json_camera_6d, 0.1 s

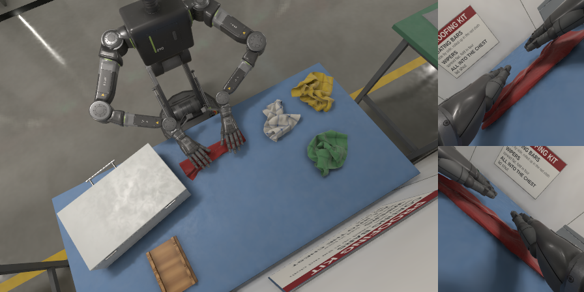R -97 51 1255, 35 61 71, 59 45 -67, 29, tips 56 104 74, 26 144 97, 4 153 102, -18 145 97, -40 123 85. L 50 -24 1278, 14 72 68, -19 -66 73, 30, tips 55 -104 74, 27 -144 96, 5 -153 102, -17 -144 97, -40 -123 86. Base. Camera 2019, -6 -38 -92
{"right": {"position": [-0.097, 0.051, 1.255], "rotation": [0.730, -0.653, 0.202, 0.588, 0.450, -0.672], "gripper": 0.029, "thumb": [0.056, 0.104, 0.074], "index": [0.026, 0.144, 0.097], "middle": [0.004, 0.153, 0.102], "ring": [-0.018, 0.145, 0.097], "little": [-0.040, 0.123, 0.085]}, "left": {"position": [0.050, -0.024, 1.278], "rotation": [-0.971, 0.232, -0.051, -0.194, -0.656, 0.729], "gripper": 0.030, "thumb": [0.055, -0.104, 0.074], "index": [0.027, -0.144, 0.096], "middle": [0.005, -0.153, 0.102], "ring": [-0.017, -0.144, 0.097], "little": [-0.040, -0.123, 0.086]}, "base": [0.000, 0.000, 0.000]}

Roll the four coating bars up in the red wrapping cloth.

{"right": {"position": [-0.098, 0.048, 1.255], "rotation": [0.729, -0.654, 0.201, 0.590, 0.452, -0.669], "gripper": 0.029, "thumb": [0.056, 0.104, 0.074], "index": [0.027, 0.143, 0.097], "middle": [0.004, 0.153, 0.102], "ring": [-0.018, 0.145, 0.097], "little": [-0.040, 0.123, 0.085]}, "left": {"position": [0.048, -0.027, 1.278], "rotation": [-0.972, 0.230, -0.050, -0.193, -0.658, 0.727], "gripper": 0.030, "thumb": [0.056, -0.104, 0.074], "index": [0.027, -0.146, 0.095], "middle": [0.005, -0.153, 0.102], "ring": [-0.017, -0.144, 0.097], "little": [-0.040, -0.123, 0.086]}, "base": [0.000, 0.000, 0.000]}
